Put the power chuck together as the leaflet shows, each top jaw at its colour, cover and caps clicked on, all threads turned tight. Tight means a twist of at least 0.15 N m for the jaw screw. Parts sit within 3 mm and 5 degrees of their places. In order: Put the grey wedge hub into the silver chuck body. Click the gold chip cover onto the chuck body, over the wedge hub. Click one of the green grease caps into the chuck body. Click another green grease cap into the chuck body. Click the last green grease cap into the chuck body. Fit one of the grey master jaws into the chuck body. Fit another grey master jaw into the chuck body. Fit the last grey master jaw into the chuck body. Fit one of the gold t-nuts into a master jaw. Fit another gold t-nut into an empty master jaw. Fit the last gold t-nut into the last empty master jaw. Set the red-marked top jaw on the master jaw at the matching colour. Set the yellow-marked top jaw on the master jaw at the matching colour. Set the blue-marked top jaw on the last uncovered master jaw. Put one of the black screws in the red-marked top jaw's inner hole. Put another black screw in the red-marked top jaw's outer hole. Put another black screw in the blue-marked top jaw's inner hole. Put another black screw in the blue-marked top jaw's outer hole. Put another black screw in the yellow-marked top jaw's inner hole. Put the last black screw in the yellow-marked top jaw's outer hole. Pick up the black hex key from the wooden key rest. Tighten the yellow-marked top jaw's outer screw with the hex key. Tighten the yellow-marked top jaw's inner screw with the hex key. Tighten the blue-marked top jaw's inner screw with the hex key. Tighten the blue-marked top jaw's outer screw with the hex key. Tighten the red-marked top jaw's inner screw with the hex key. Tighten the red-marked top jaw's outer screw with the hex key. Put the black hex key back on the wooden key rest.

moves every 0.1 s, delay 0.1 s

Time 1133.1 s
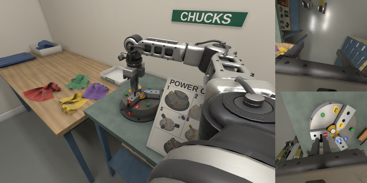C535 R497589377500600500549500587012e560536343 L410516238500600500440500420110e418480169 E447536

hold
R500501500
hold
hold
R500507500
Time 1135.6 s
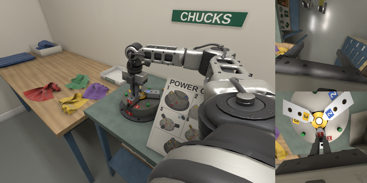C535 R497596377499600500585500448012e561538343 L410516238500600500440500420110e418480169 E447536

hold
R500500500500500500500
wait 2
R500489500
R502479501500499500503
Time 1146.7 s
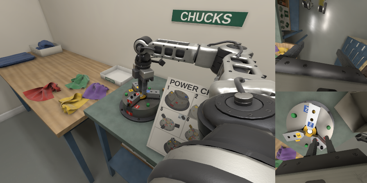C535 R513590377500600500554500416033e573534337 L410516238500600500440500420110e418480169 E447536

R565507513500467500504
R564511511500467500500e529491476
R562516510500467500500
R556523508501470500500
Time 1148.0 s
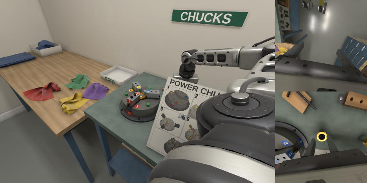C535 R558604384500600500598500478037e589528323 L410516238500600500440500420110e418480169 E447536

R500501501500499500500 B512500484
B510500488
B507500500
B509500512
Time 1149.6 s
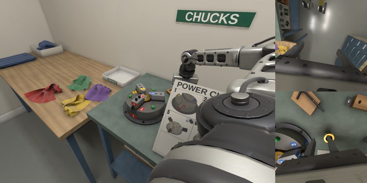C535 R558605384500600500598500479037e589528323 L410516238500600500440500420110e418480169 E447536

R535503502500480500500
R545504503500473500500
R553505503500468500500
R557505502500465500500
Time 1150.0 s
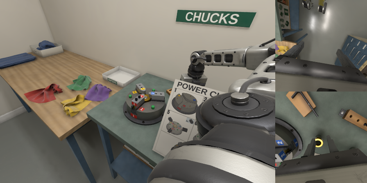C535 R571606385500600500600500507037e591527320 L410516238500600500440500420110e418480169 E447536

R559505501500464500500e505507494
R559504500500465500500
R554504499501467500500
R547504499501471499500
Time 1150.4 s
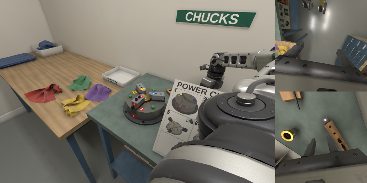C535 R596608386499600499584501554037e593529318 L410516238500600500440500420110e418480169 E447536

R535504499500478499500
R522503500500485500500
R510502500500492500500
hold
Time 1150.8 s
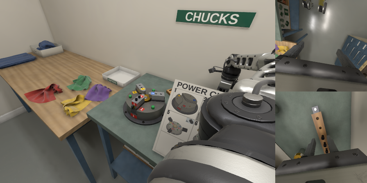C535 R612610385499600500561500579037e592532320 L410516238500600500440500420110e418480169 E447536

hold
hold
hold
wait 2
R501506500500500500488
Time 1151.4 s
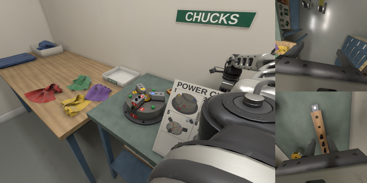C535 R612610385500600500560500580037e591532320 L410516238500600500440500420110e418480169 E447536

R502512500
R501513501
R500511501
R500507500
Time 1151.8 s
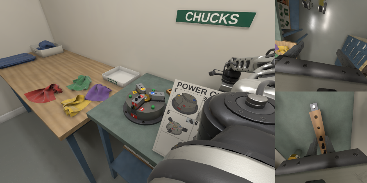C535 R613615385500600500560500580025e590534322 L410516238500600500440500420110e418480169 E447536

hold
hold
R500500500500500500475
hold
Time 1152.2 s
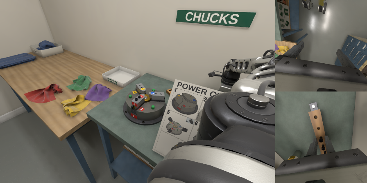C535 R613616386500600500560500580025e590535322 L410516238500600500440500420110e418480169 E447536

hold
hold
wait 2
R500489500
R497477500
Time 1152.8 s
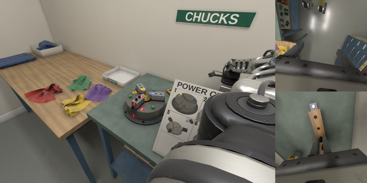C535 R613615386500600500560500580012e590535322 L410516238500600500440500420110e418480169 E447536

R485469500e510488488
R469467501500499500500
R453474503
R442484503500498500500
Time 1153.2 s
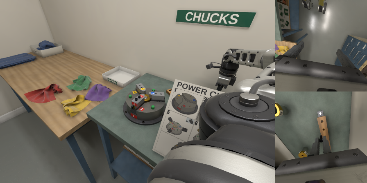C535 R604602386500600500559500581012e593529318 L410516238500600500440500420110e418480169 E447536

R436488502
R436487500500498501500e497497504
R437484499500497501500e495501508
R437482498e493502510
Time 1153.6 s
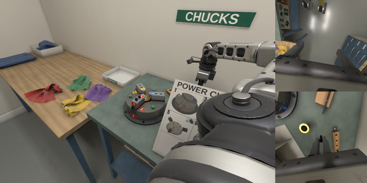C535 R577596386500600500556500583012e593525317 L410515238500600500440500420110e418480169 E447536

R437482497499498500500e490503513
R438483496499498500500e487507517
R437483495500497501500
R438484495
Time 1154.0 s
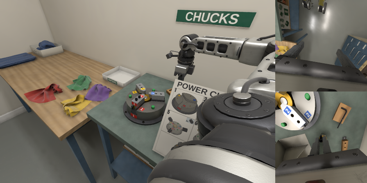C535 R550588385500600500554500584012e589527323 L410515238500600500440500420110e418480169 E447536

R442488494500498500500
R448493494499498500500
R465504495
R484513498
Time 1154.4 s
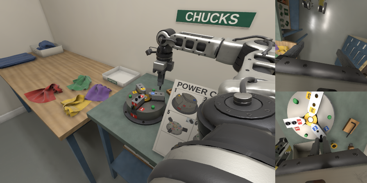C535 R526585382500600500551500586012e579532333 L410516238500600500440500420110e418480169 E447536

R496512499
hold
hold
hold
hold
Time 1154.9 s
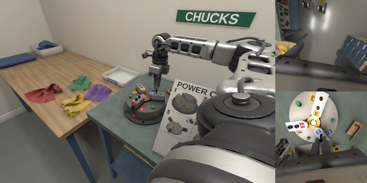C535 R524588382500600499551501586012e578532334 L410516238500600500440500420110e418480169 E447536

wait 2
R500503501501500500500
R500505501
R500506500
R500506500
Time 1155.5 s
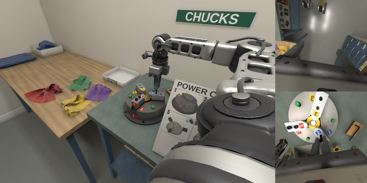C535 R524589382499600500551500586012e578532334 L410516238500600500440500420110e418480169 E447536

hold
hold
hold
R500507500
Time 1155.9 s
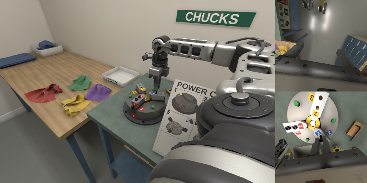C535 R524590382500600500551500586012e578532334 L410516238500600500440500420110e418480169 E447536

R500513500
R500514500
R500511500
R500507499
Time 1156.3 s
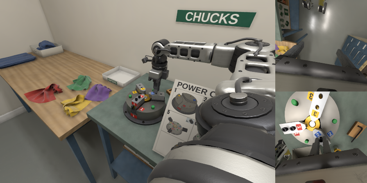C535 R524594382500600500551500586012e578532334 L410516238500600500440500420110e418480169 E447536

hold
hold
hold
R500501500499522500500
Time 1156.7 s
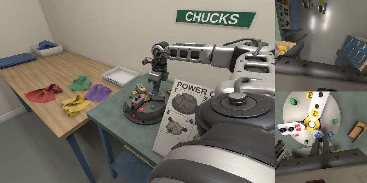C535 R524596382500600501551500586012e578532334 L410516238500600500440500420110e418480169 E447536

R500501500499544500500
R499501500500553500500
R499501500500554500500
R499501500500555500500
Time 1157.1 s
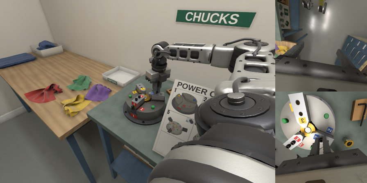C535 R524596382500600501591499542012e577532334 L410516238500600500440500420110e418480169 E447536

R499501500500555501500
R499501500500555501500
R499501500500551501500
R499501500500532500500
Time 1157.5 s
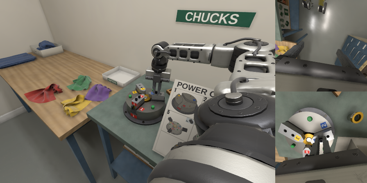C535 R525596382500600500593500464012e577532334 L410516238500600500440500420110e418480169 E447536

R499501500500512500500
hold
hold
R499501500500500501510
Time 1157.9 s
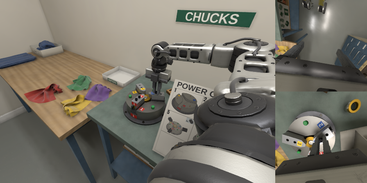C535 R525596382501600500585500447012e577532334 L410516238500600500440500420110e418480169 E447536

R499501500500500501508
hold
hold
hold
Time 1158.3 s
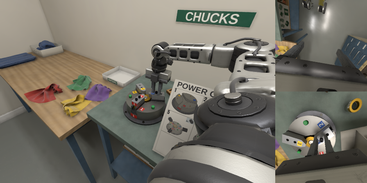C535 R524596382500600500585500447022e578532334 L410516238500600500440500420110e418480169 E447536

hold
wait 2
R500488500
R503479500500499500503
R517482501500494500500
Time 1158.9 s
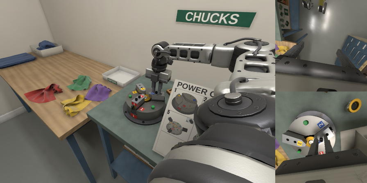C535 R524595382500600500585500447020e578532334 L410516238500600500440500420110e418480169 E447536

R534492503499489500503e517494486
R551503504499485500500e521494481
R561511504500482500504
R565515502500481500500
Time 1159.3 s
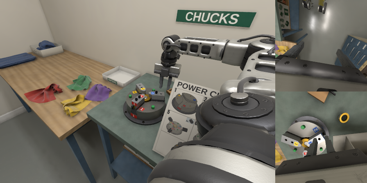C535 R538590383500600500591500459026e584529328 L410515238500600500440500420110e418480169 E447536

R565515501500481499503
R565515501500481499500
R565516500500481500503e512499484
R565516498500481500500
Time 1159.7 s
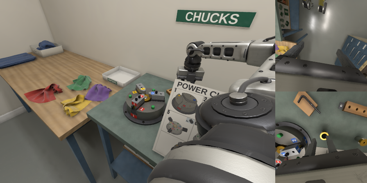C535 R565597384500600500599500486033e592525319 L410515238500600500440500420110e418480169 E447536

R564515497500481500500
R564515496500481500500
R563515495501481500500
R561514494501482500500e503514499
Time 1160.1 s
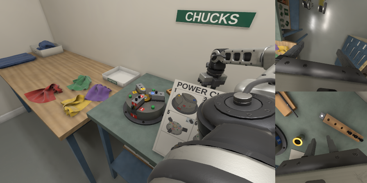C535 R593604383500600499599501513036e595526315 L410516238500600500440500420110e418480169 E447536

R555513494500483499500
R541510495500487499500
R527506497500491499500
R513502499
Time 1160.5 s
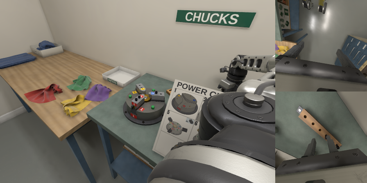C535 R616609380500600500593500536036e595532316 L410516238500600500440500420110e417480169 E447536

hold
hold
hold
hold
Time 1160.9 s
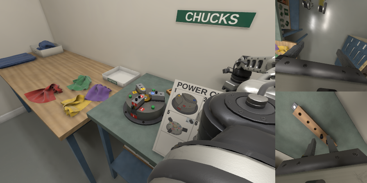C535 R620610380500600500592500539036e594533317 L410516238500600500440500420110e418480169 E447536

hold
hold
R501507500500500500489
R501512500
R500513501
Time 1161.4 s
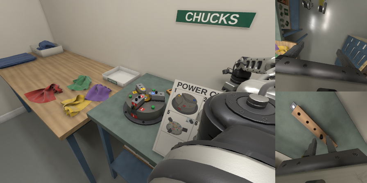C535 R620612380500600500592500539025e594533317 L410516238500600500440500420110e418480169 E447536

R500511501
R501506500
R500502500
hold
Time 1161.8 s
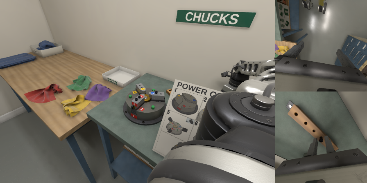C535 R620615380500600500592500539025e593535318 L410516238500600500440500420110e418480169 E447536

R500500500500500500475
hold
R500500500
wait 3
R500490500
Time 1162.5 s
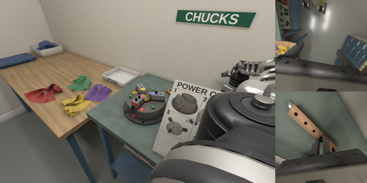C535 R620615380500600500592500539011e593535318 L410516238500600500440500420110e418480169 E447536

R497478500500499500500
R485469501500493500500
R469467503500486501500
R452475505500479500500e506486489
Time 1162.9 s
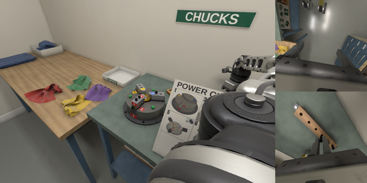C535 R617607381500600500590500543011e595531316 L410516238500600500440500420110e417480169 E447536

R441485505500474500500
R436488505500471500500
R436487504499471501500
R436485503499472501500
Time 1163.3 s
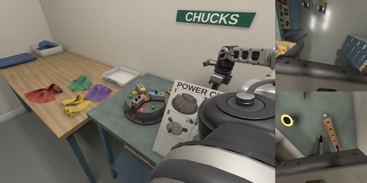C535 R594599383501600500569499572011e596525313 L410516238500600500440500420110e418480169 E447536

R436484502500472501500e494502509
R437484500500471500500e492506513
R437483499500471500500
R437483499500471500500
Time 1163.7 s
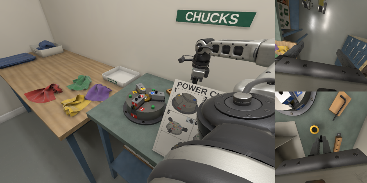C535 R567592383500600500533500594011e593525317 L410516238500600500440500420110e418480169 E447536

R437483498500471500500
R440486496500473501500
R448491496500476501500
R466502497500484500500
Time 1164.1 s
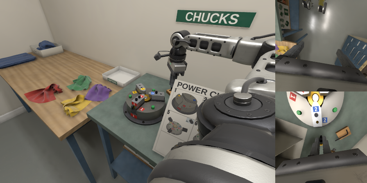C535 R540585382500600501491500600011e586528326 L410516238500600500440500420110e418480169 E447536

R484512499500492500500
R495512500
R499505500
hold
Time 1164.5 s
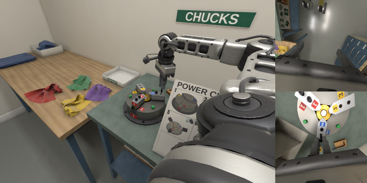C535 R530588381500600500475500597011e582530330 L410516238500600500440500420110e418480169 E447536

hold
hold
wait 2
R500502500
R499504501
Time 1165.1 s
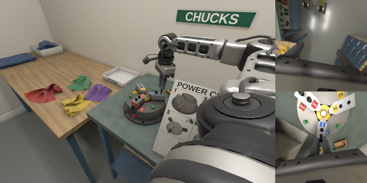C535 R531588381500600501475499597011e582530330 L410516238500600500440500420110e418480169 E447536

R499506501
R500506500
hold
hold
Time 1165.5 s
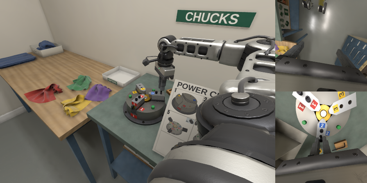C535 R530590381500600501475499597011e582530331 L410516238500600500440500420110e418480169 E447536

R500500500
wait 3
R500507500
R500514500
R500514500
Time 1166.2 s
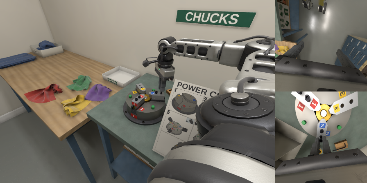C535 R530592381500600500475500597011e582530331 L410516238500600500440500420110e418480169 E447536

R500511500
hold
R499502500
hold
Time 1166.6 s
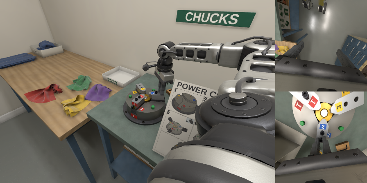C535 R530596381500600500476500597011e581530331 L410516238500600500440500420110e418480169 E447536

hold
R499501500500520501500
R499501500500540501500
R499501500499548500500
R499501500499548500500
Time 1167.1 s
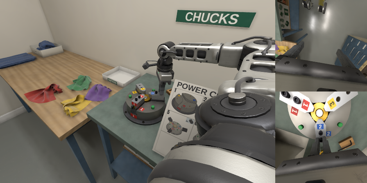C535 R530596381500600501503499600011e581530331 L410516238500600500440500420110e418480169 E447536

R499501500500548500500
R499501500500545501500
R499501500500529501500
R499501500500511500500
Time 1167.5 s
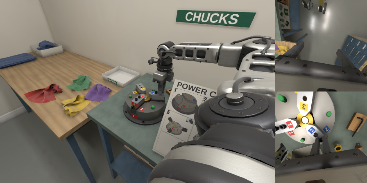C535 R530596381500600500566500575011e581530331 L410516238500600500440500420110e418480169 E447536

R499501500500502500500
hold
R500500500500500500500
hold
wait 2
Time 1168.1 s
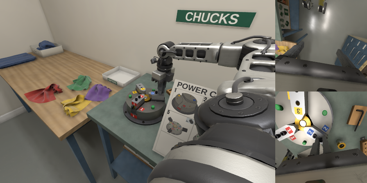C535 R531596381500600500574500568011e581530331 L410516238500600500440500420110e418480169 E447536

R500500500500500500510
R500500500500500500505
hold
hold
hold
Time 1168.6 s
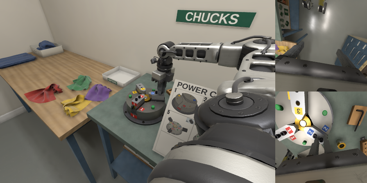C535 R531596381500600500574500568016e581530331 L410516238500600500440500420110e418480169 E447536

hold
R500489500
R503479500500500500503
R518482500
R536494501500501500508
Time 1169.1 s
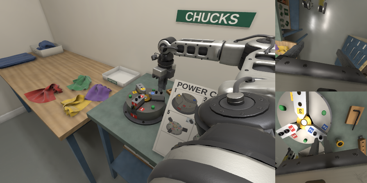C535 R532590381500600500574500568019e582530331 L410516238500600500440500420110e418480169 E447536

R552504501
R562511501500501500504
R566514500500502500500e518489476
R565515498500502500504e515494479
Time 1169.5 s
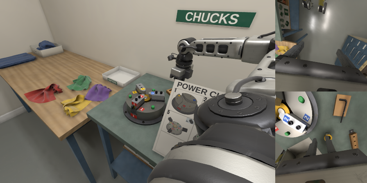C535 R555593382500600500575500566028e589524322 L410516238500600500440500420110e418480169 E447536

R565516497e512497483
R565516496500501500503e510498485
R565515495500502500500e508501488
R565515494e506504491
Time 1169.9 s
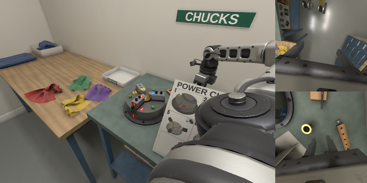C535 R583600381500600500576500565035e595522314 L410516238500600500440500420110e418480169 E447536

R565515493500501500500e504507496
R564515492500502500500e503511498
R560514491e502516502
R554513491500501499500
